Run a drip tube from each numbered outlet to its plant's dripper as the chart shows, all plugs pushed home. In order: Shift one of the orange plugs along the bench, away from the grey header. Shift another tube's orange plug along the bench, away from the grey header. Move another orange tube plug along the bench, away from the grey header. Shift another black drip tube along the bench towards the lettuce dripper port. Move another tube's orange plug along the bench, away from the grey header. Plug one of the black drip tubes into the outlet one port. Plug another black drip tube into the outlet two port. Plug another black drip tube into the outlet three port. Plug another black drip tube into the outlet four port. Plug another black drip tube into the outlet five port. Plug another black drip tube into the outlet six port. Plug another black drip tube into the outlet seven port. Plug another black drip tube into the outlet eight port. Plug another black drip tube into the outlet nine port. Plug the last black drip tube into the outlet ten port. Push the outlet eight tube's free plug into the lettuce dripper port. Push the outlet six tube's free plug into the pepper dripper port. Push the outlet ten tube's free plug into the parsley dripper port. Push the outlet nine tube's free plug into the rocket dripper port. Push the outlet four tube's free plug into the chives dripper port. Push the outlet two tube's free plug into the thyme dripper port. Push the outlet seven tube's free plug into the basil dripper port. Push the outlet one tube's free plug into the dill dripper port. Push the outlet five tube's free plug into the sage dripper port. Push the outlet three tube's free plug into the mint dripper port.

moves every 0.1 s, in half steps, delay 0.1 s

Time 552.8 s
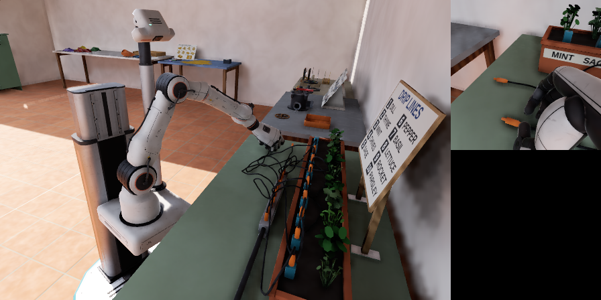C525 R567649590518586548593500464004t524548655i525586656m509562605r486557594l470556585e452555504

R507514518
R503514507
R502512502
R500512500
R498508498
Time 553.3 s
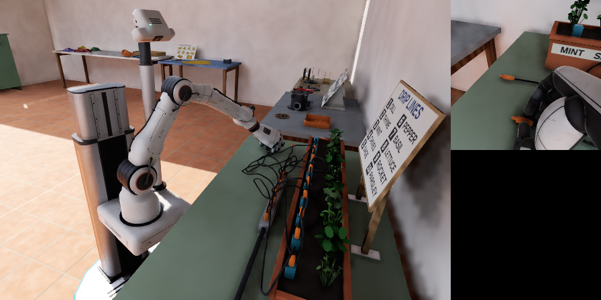C525 R569654595519586547593500463004t524548655i525586656m509562605r486557594l470556585e456558509

hold
hold
Rt500502500i500498500
Rt500504500i500495500
hold
Rt499503500i500495500
